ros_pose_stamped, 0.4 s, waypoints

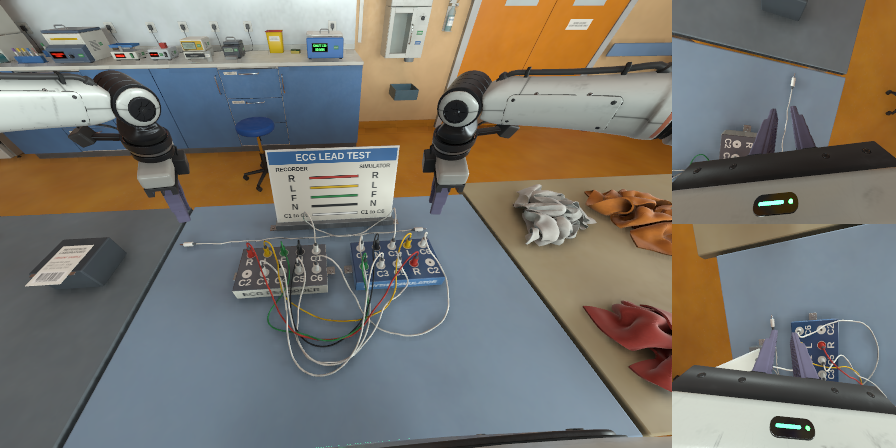R 553 -282 173, 17 -20 -96, -95 22 -21, 24. L 569 328 174, 12 20 -97, 93 32 18, 24. Base. Head -4 46. Camera 150 -6 536, 70 -5 -72, -7 -100 0
right_pose: {position: {x: 0.5525, y: -0.2819, z: 0.1733}, orientation: {x: -0.611, y: 0.781, z: -0.133, w: 0.002}}
right_gripper: {position: 0.0244}
left_pose: {position: {x: 0.5693, y: 0.3283, z: 0.1739}, orientation: {x: -0.573, y: -0.811, z: -0.117, w: 0.009}}
left_gripper: {position: 0.0245}
base: {forward: 0.0000, left: 0.0000, turn_left: 0.000}
head: {pan: -0.074, tilt: 0.798}

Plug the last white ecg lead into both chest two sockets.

right_pose: {position: {x: 0.6126, y: -0.2957, z: 0.1335}, orientation: {x: -0.687, y: 0.677, z: -0.221, w: -0.146}}
left_pose: {position: {x: 0.6077, y: 0.3883, z: 0.1342}, orientation: {x: -0.637, y: -0.725, z: -0.203, w: 0.165}}
base: {forward: 0.0002, left: 0.0000, turn_left: 0.000}
